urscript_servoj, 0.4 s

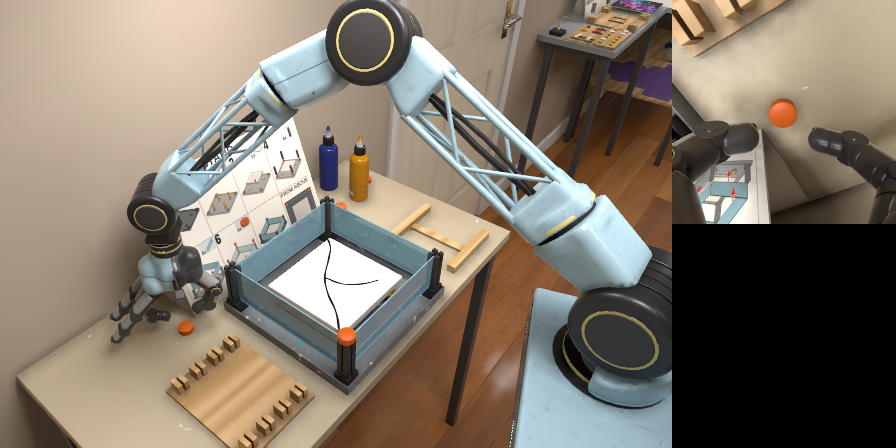R joints 18 53 28 88 -31 47 -19, 816 1 47, 1 1 -100, 76 65 1, 42, tips 0 -34 158, 30 124 157, 0 31 160, -30 123 159. Torso joints 551. Base. Camera 251 622 897, 27 -73 -62, -94 -35 0
servoj([0.3197, 0.9264, 0.4901, 1.5280, -0.5340, 0.8120, -0.3383])
rq_move(185)
set_thumb([0.000, -0.034, 0.158])
set_index([0.030, 0.124, 0.157])
set_middle([0.000, 0.031, 0.160])
set_ring([-0.030, 0.123, 0.159])
set_torso([0.551])
set_base([0.000, 0.000, 0.0000])

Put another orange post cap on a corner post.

servoj([0.3100, 0.9517, 0.4751, 1.5275, -0.5436, 0.7841, -0.3324])
set_thumb([0.000, -0.034, 0.159])
set_index([0.030, 0.125, 0.157])
set_ring([-0.030, 0.126, 0.156])
set_base([0.000, 0.000, -0.0001])
